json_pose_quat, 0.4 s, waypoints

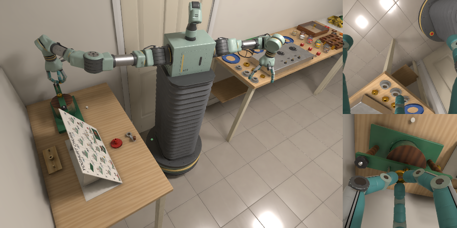R -62 -780 261, 0 0 -100, 100 -8 0, 10, tips 0 -12 144, 13 7 145, -12 6 145. L 241 440 286, 1 0 -100, 0 -100 0, 142, tips 0 82 147, 71 -41 147, -71 -41 147. Base. Camera 1095 -564 1113, -62 28 -73, 34 94 7
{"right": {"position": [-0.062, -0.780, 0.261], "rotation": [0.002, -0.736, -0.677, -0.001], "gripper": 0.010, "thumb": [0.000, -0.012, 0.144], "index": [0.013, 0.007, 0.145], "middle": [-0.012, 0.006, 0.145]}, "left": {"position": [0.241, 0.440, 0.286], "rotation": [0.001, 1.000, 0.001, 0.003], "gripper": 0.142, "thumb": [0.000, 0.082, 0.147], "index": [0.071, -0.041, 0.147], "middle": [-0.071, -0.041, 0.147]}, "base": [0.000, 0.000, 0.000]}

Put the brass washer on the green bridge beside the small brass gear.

{"right": {"position": [-0.074, -0.820, 0.258], "rotation": [-0.001, -0.721, -0.693, -0.003], "gripper": 0.000, "thumb": [0.000, -0.008, 0.143], "index": [0.006, 0.003, 0.141], "middle": [-0.005, 0.003, 0.141]}, "left": {"position": [0.241, 0.440, 0.287]}}
